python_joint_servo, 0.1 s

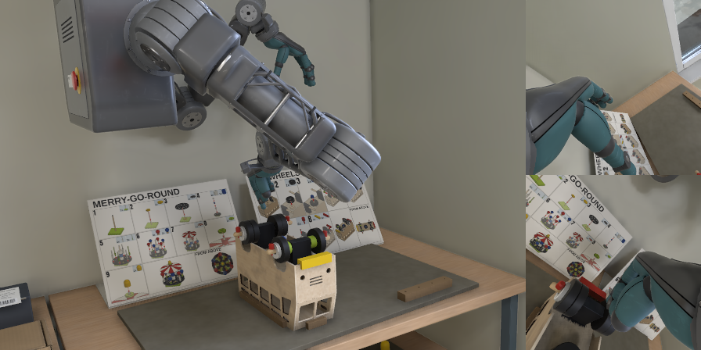R joints 43 28 -82 114 39 -46 -5, 346 105 257, 20 14 -97, 4 99 16, 0, tips 25 48 82, 17 51 125, 6 44 79, -10 41 70. L joints 49 34 -27 125 40 -115 44, 495 190 552, 0 0 -100, -100 0 0, 96, tips 15 12 123, 21 -106 124, 4 -106 125, -13 -107 122. Torso joints 582. Base. Camera -235 -1073 589, 43 88 -19, 89 -45 -6
right.servo_j([0.752, 0.489, -1.431, 1.998, 0.685, -0.800, -0.094])
right.gripper.move(0.000)
right.move_thumb(0.025, 0.048, 0.082)
right.move_index(0.017, 0.051, 0.125)
right.move_middle(0.006, 0.044, 0.079)
right.move_ring(-0.010, 0.041, 0.070)
left.servo_j([0.859, 0.595, -0.468, 2.189, 0.700, -2.007, 0.768])
left.gripper.move(0.096)
left.move_thumb(0.015, 0.012, 0.123)
left.move_index(0.021, -0.106, 0.124)
left.move_middle(0.004, -0.106, 0.125)
left.move_ring(-0.013, -0.107, 0.122)
torso.move(0.582)
base.move(0.000, 0.000, 0.000)

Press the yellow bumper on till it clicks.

right.servo_j([0.748, 0.492, -1.427, 2.000, 0.686, -0.802, -0.086])
right.move_thumb(0.022, 0.046, 0.080)
right.move_index(0.018, 0.047, 0.125)
right.move_middle(0.006, 0.044, 0.074)
right.move_ring(-0.010, 0.041, 0.066)
